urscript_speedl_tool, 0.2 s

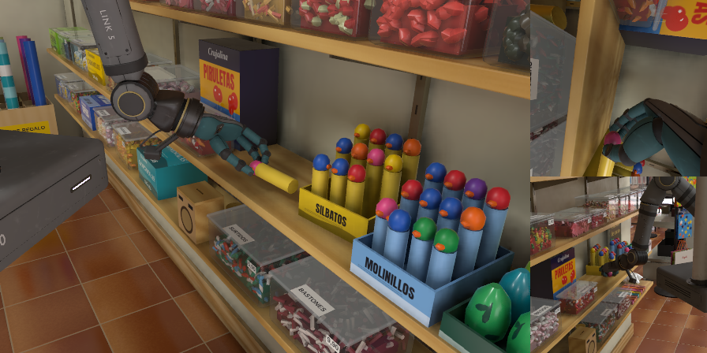R -11 292 705, 66 60 -45, 62 -9 78, 18, tips 12 23 104, 18 53 106, 3 54 105. Camera 1025, 1 40 91, 100 -2 0

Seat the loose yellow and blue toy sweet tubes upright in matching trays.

speedl(in_tool([-0.103, -0.062, -0.054, 0.32, 0.51, 0.13]), a=5)
rq_move(247)
set_thumb([0.000, 0.000, 0.000])
set_index([0.000, 0.000, 0.000])
set_middle([0.000, 0.000, 0.000])
